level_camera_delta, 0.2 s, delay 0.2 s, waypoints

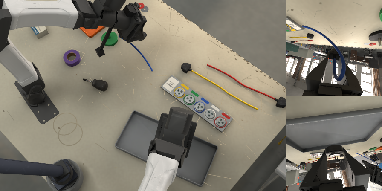R 42 1000 344, 11 81 57, -95 -8 29, 49. L -53 965 710, 71 64 28, -37 0 93, 29. Camera 1068, -4 89 45, 100 4 0

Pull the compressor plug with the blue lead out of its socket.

R499519501500500500490 L499533503500500500490
